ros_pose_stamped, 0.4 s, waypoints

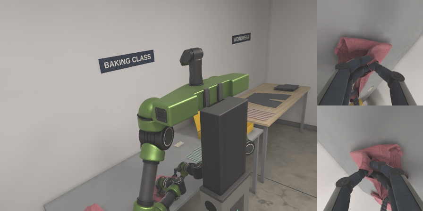R 319 -82 98, 60 17 -78, -78 31 -54, 0, tips 0 -6 145, 12 7 146, -12 5 148. L 317 65 98, 61 -15 -78, 77 33 54, 0, tips 0 5 145, 12 -6 145, -12 -5 148. Base. Camera -571 733 1040, 73 -61 -32, -66 -74 -10
right_pose: {position: {x: 0.3188, y: -0.0822, z: 0.0981}, orientation: {x: -0.576, y: 0.747, z: -0.124, w: 0.308}}
right_gripper: {position: 0.0000}
right_thumb: {thumb_x: 0.0000, thumb_y: -0.0060, thumb_z: 0.1454}
right_index: {index_x: 0.0115, index_y: 0.0073, index_z: 0.1461}
right_middle: {middle_x: -0.0115, middle_y: 0.0049, middle_z: 0.1475}
left_pose: {position: {x: 0.3172, y: 0.0650, z: 0.0982}, orientation: {x: 0.566, y: 0.755, z: 0.132, w: 0.305}}
left_gripper: {position: 0.0000}
left_thumb: {thumb_x: 0.0000, thumb_y: 0.0054, thumb_z: 0.1450}
left_index: {index_x: 0.0115, index_y: -0.0065, index_z: 0.1446}
left_middle: {middle_x: -0.0115, middle_y: -0.0052, middle_z: 0.1475}
base: {forward: 0.0000, left: 0.0000, turn_left: 0.000}

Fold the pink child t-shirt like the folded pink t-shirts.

right_pose: {position: {x: 0.3128, y: -0.0826, z: 0.0868}, orientation: {x: -0.573, y: 0.747, z: -0.128, w: 0.313}}
right_thumb: {thumb_x: 0.0000, thumb_y: 0.0180, thumb_z: 0.1311}
right_index: {index_x: 0.0115, index_y: -0.0104, index_z: 0.1379}
right_middle: {middle_x: -0.0115, middle_y: -0.0161, middle_z: 0.1362}
left_pose: {position: {x: 0.3115, y: 0.0639, z: 0.0869}, orientation: {x: 0.564, y: 0.754, z: 0.134, w: 0.309}}
left_thumb: {thumb_x: 0.0000, thumb_y: -0.0170, thumb_z: 0.1314}
left_index: {index_x: 0.0115, index_y: 0.0075, index_z: 0.1376}
left_middle: {middle_x: -0.0115, middle_y: 0.0162, middle_z: 0.1362}
base: {forward: -0.0001, left: 0.0000, turn_left: 0.000}
